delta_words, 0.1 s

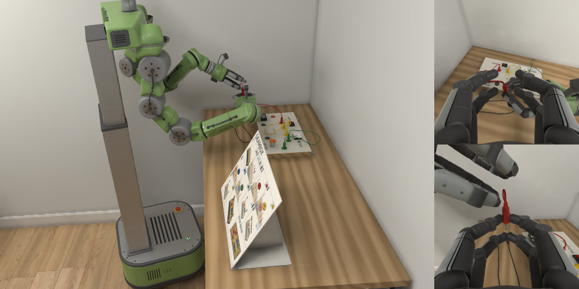R 89 771 1701, -5 17 98, 100 0 5, 7, tips 18 -12 146, 18 11 147, -18 6 146, -18 -5 146. L 75 697 1713, 84 54 10, 19 -11 -98, 28, tips 19 22 146, 18 -22 146, -18 -23 146, -18 22 146. Base. Camera 980, -2 51 86, 100 5 0

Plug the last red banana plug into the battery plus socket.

R right 0 close 7t500510496i500485494m500486493r500515492 L right 14 down 9 away 6 tipnear 4 open 1t500500500i500500500m500500500r500500500 B500500500
